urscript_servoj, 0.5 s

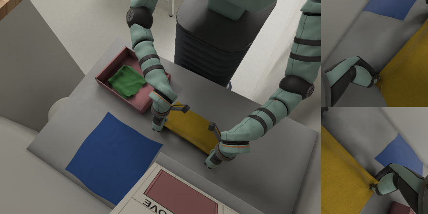R joints 56 5 -55 58 60 -92 82, 487 38 817, -38 -1 -93, 93 4 -38, 0, tips 11 36 102, 14 45 104, 4 45 104. L joints 28 27 -17 82 59 -102 50, 489 262 817, -38 1 -93, -93 1 38, 0, tips 15 -39 102, 14 -49 105, 4 -43 103. Torso joints 316. Base. Camera 674 181 1598, -28 -23 -93, -57 82 -3
servoj([0.9694, 0.0799, -0.9520, 1.0197, 1.0535, -1.6014, 1.4259]) # right
rq_move(255) # right
set_thumb([0.011, 0.036, 0.102]) # right
set_index([0.014, 0.045, 0.104]) # right
set_middle([0.004, 0.045, 0.104]) # right
servoj([0.4898, 0.4700, -0.2906, 1.4360, 1.0356, -1.7741, 0.8766]) # left
rq_move(255) # left
set_thumb([0.015, -0.039, 0.102]) # left
set_index([0.014, -0.049, 0.105]) # left
set_middle([0.004, -0.043, 0.103]) # left
set_torso([0.316])
set_base([0.000, 0.000, 0.0000])

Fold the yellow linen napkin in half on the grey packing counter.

servoj([0.9698, 0.0799, -0.9512, 1.0212, 1.0543, -1.6037, 1.4274]) # right
rq_move(149) # right
set_thumb([0.013, 0.015, 0.104]) # right
set_index([0.018, 0.064, 0.105]) # right
set_middle([0.003, 0.062, 0.105]) # right
rq_move(153) # left
set_thumb([0.013, -0.015, 0.104]) # left
set_index([0.018, -0.063, 0.105]) # left
set_middle([0.004, -0.061, 0.105]) # left
set_base([0.000, 0.000, 0.0001])
